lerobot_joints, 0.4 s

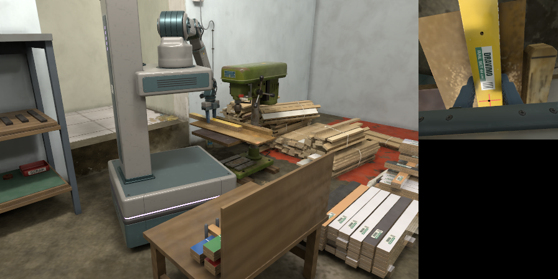R joints -60 86 -14 74 28 25 -75, 410 410 320, 2 -5 -100, 95 30 1, 40. Torso joints 310. Base. Camera -356 -1255 831, 39 86 -33, 91 -42 -1
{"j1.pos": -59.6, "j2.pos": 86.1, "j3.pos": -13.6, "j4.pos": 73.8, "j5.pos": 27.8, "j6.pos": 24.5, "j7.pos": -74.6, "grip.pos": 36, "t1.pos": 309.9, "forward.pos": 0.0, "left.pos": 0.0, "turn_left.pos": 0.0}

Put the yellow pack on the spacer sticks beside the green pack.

{"j1.pos": -62.3, "j2.pos": 80.5, "j3.pos": -11.6, "j4.pos": 86.5, "j5.pos": 31.3, "j6.pos": 17.6, "j7.pos": -77.3, "grip.pos": 27, "t1.pos": 311.2, "forward.pos": 0.0, "left.pos": 0.0, "turn_left.pos": 0.0}
